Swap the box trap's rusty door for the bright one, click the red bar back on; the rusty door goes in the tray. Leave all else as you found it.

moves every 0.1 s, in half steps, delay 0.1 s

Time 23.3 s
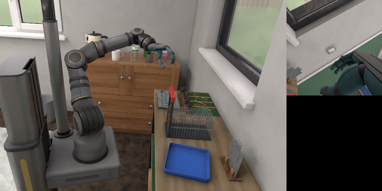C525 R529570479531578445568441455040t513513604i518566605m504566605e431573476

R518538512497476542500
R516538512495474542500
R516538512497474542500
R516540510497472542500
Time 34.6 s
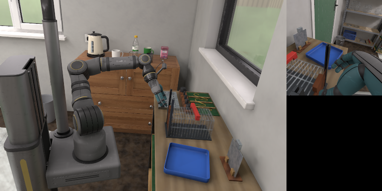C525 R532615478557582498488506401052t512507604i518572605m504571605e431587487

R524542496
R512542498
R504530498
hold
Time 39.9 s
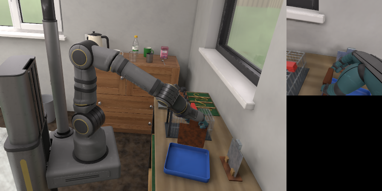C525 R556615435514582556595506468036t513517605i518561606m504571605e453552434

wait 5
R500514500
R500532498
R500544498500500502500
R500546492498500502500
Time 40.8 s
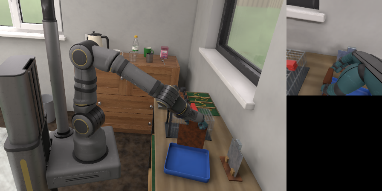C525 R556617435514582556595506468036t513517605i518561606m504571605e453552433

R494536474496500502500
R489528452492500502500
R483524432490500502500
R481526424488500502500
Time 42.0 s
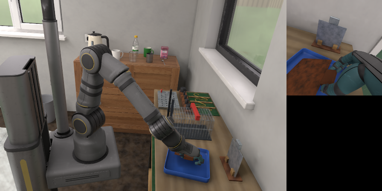C525 R550641410510590542594505467036t514517605i518561606m504571605e464553427

R498540488
R498538490494500502500
R500528494
hold
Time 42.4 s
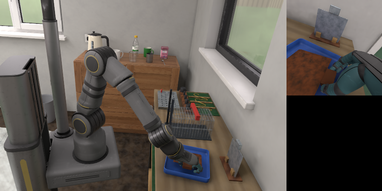C525 R549649407509592539594504467036t514517605i518561606m504571605e469554424

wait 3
R500500500t501505499i500495499
Rt501500500i500499500
Rt500499500i500501500m500501500
R500494500t500499500i500502500m500502500
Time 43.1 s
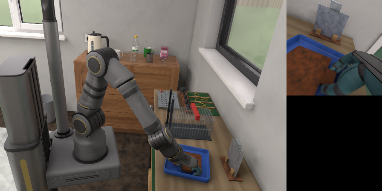C525 R549650407509592538594504467037t514516605i518561606m504571605e469554424

R502464500494498494500t500498500i500502500m500503500
R506428502490496486500t500497500i500503500m500504500
R514396506486492480500t500494499i500506499
R524380510486488478500t499496499i500505499m500501500
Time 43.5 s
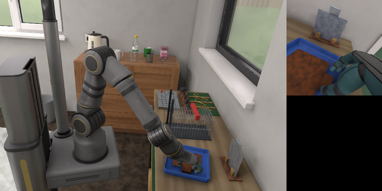C525 R550643407513593535595499469043t514514605i518564606m503575605e462553427

R536374515484484478500t499498499i500503499m500498500
R546376519484482478500m500496500
R564386523480480484500t500501500i500499500m500495500
R578404529476478490500m500495500
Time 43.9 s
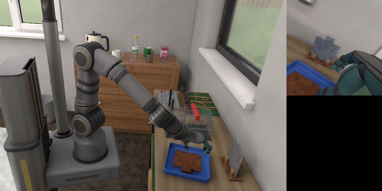C525 R556622409522594528596484478047t513511604i518568605m504573605e456552431

R588440531468480499500m500495500
R587472533462484505500
R582494531458488507500
R574502529456490507500
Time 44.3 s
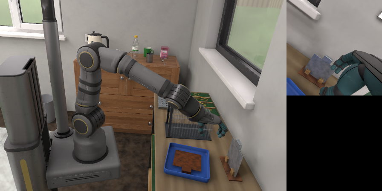C525 R569612413520597515598481491043t513511604i518567605m504568605e461552430

R566506527454492505500
R558508525456494505500
R540506517468496503500
R522502508
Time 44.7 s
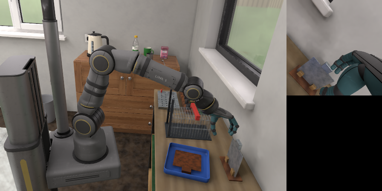C525 R580613417516598490599484501043t513512604i518567605m504567605e471554430

hold
hold
hold
R526508496500502498500t500502500i500497500m500497500e522510490
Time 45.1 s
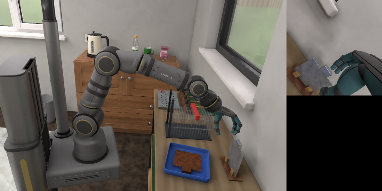C525 R583613418515597483599485503043t513512604i518567605m504567605e473555431

R552516493500504498500t500504500i500495500m500495500
R570528489500506500500t500504500i500495500m500495500
R568536491500506500500t500504500i500496500m500496500
R548546493t500501500i500499500m500499500
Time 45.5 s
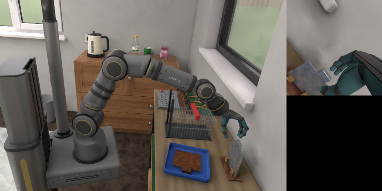C525 R591616417515597483599485501035t513515604i518562605m504563605e480558429

R526550496t500509498i500494499m500497499
R510538498500502498500t500501500i500499500m500499500
R502520500t500509498i500493499m500496499
Rt499498501i500502501m500500501
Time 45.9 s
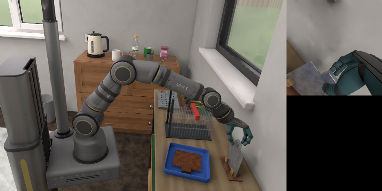C525 R596624416515597482599485499028t513519604i518559605m504560605e487562429

hold
hold
Rt500498500m500501500
Rt501510500i500494500m499494501
hold
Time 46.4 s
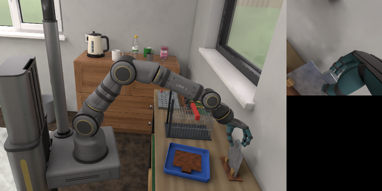C525 R596624416515597482599484499029t512518605i518560606m504560606e487562429

Rm500494501
Rt501508500i500494500m500493500
Ri500494500m501492499
Ri500494500m500492499
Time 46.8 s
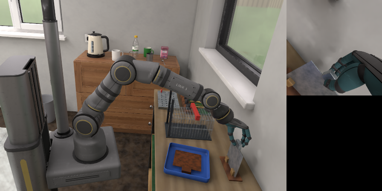C525 R596624416515597482599484499012t514529605i518554606m503553607e487562429

Rt500506499i500494499m501491497
Rt500510497i500494499m501490496
Rt500515495i500494499
Rt500518494
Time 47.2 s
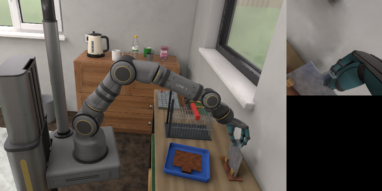C525 R595624416515597482599484499008t514529606i518549606m504549607e487562429

Rt500519493i499493498
Rt499519493
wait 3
Re502500510
Re504502518
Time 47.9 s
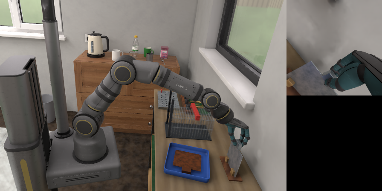C525 R595624416515597482599484499007t513530605i518549607m504549607e487562429

Re504502522
R502474500
R500436500
R498394500500500498500
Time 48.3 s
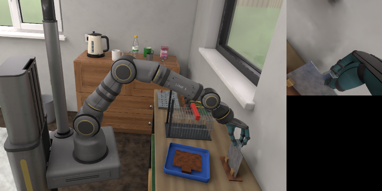C525 R595623416515597482599485499007t513530605i518549607m504549607e487562432

R494368502500500496500
R492358506500500492500
R488354508500500488500
R486354510500500486500
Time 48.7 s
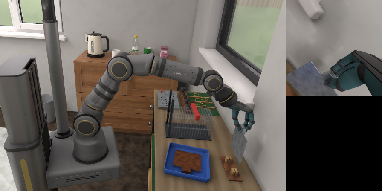C525 R595601417518597482598482499007t513530605i518549607m504549607e482559432

R486354510500500486500
R474366522498498486500
R453382539498498486500
R429416561500500484500
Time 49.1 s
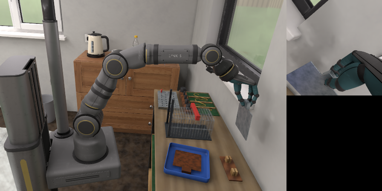C525 R593579419525595482597475499007t513530605i518549607m504549607e479558432

R409454579500500486500
R397482588500500488500
R392496594500500490500
R390500596500500490500
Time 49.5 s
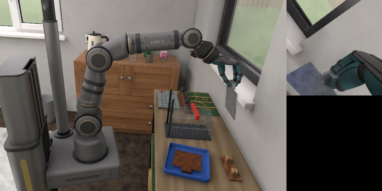C525 R577569433534592482594465499007t513530605i518549607m504549607e457552433

R390500596500500490500
R390500596498500490500
R390500596498500490500
R392500596500500490500
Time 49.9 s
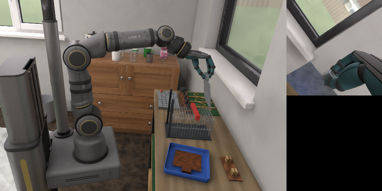C525 R558568449540590482591459500007t513530605i518549607m504549607e440553431

R392500596500500490500
R392500596500500490500
R392502596500500490500
R401516586500500492500e460516491
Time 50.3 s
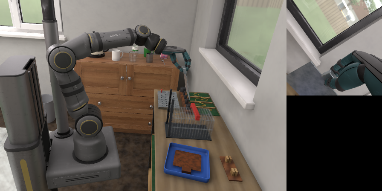C525 R539568466547587482588453500007t513530605i518550607m504549607e429556430

R417534573500500492500e476510484
R443536549e490504482
R472522526
hold
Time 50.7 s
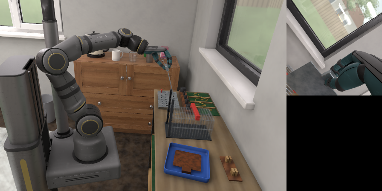C525 R527573477551584482586449500007t513530605i518550607m504549607e426557428

hold
hold
R504506500500500498500
R504512502500498494500e500502494
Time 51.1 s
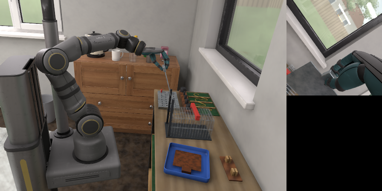C525 R525574478550584482586449500007t513530605i518550607m504549607e426557427

R504518504500498492500e500502492
R504518504500498490500e502502492
R504514502
R504512500
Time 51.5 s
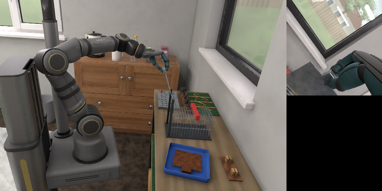C525 R526577479555582482583445501007t513530605i518550607m504549607e426558426

hold
R508504498
R522496498502500514500
R538492499502500528500
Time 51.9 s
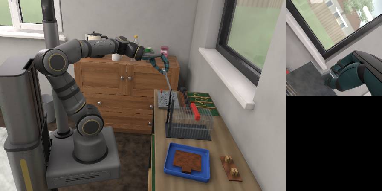C525 R526578479555581482583444501007t513530605i518550607m504549607e426558426

R548490499501500542500
R550494499501500544500
R536498497501500532500
R520500498
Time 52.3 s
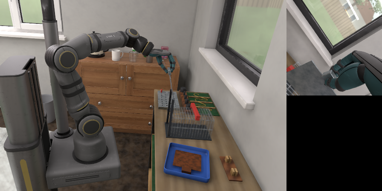C525 R532577479538591483592461500007t513530605i518550607m504550607e435554429

R508502500500500504500
hold
R502502500
hold
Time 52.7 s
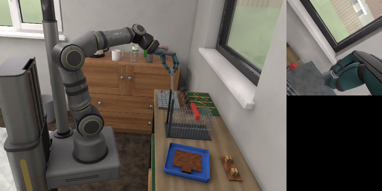C525 R534576479532593483595468500007t512530605i518550607m504550607e439553430

R502496500
R502484500
R494482500500500492500
R476486500498500478500
R458496499499500466500
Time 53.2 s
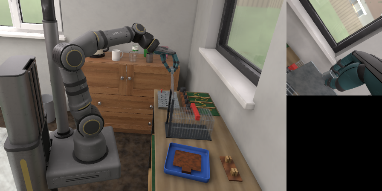C525 R534575479533593483594467500007t512530605i518550607m504550607e439553430

R448504499499500458500
R456508499499500462500
R474506500
hold
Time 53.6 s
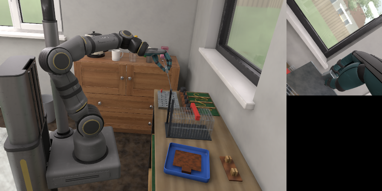C525 R527575479554583482584446500007t512530605i518550607m504550607e426558426

hold
hold
R502506500498502500500
R504512500498504500500
